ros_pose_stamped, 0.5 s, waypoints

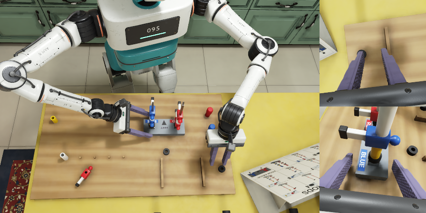R 377 -87 50, 23 73 -64, 95 -30 1, 88. L 626 116 109, 35 -11 -93, -28 -96 0, 38. Base. Camera 766 -221 1103, -39 18 -90, 32 95 5
right_pose: {position: {x: 0.3768, y: -0.0871, z: 0.0505}, orientation: {x: -0.729, y: -0.539, z: -0.343, w: 0.246}}
right_gripper: {position: 0.0880}
left_pose: {position: {x: 0.6261, y: 0.1160, z: 0.1087}, orientation: {x: 0.972, y: -0.141, z: 0.185, w: 0.028}}
left_gripper: {position: 0.0382}
base: {forward: 0.0000, left: 0.0000, turn_left: 0.000}

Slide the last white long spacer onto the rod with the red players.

right_pose: {position: {x: 0.3766, y: -0.1304, z: 0.0781}, orientation: {x: -0.737, y: -0.365, z: -0.459, w: 0.336}}
left_pose: {position: {x: 0.6260, y: 0.1158, z: 0.1084}, orientation: {x: 0.972, y: -0.141, z: 0.185, w: 0.028}}
base: {forward: 0.0001, left: -0.0002, turn_left: 0.000}
